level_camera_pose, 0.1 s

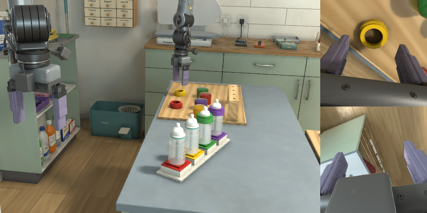R -256 324 779, 0 100 0, -95 0 32, 94. L 107 523 1785, 0 100 0, 45 0 -89, 74. Base. Camera 605, 1 35 94, 100 -2 0
R436581445500600500405500532094 L527631696500600500545500411074 B500500500

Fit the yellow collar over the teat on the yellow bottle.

L527635696501600500545500411074
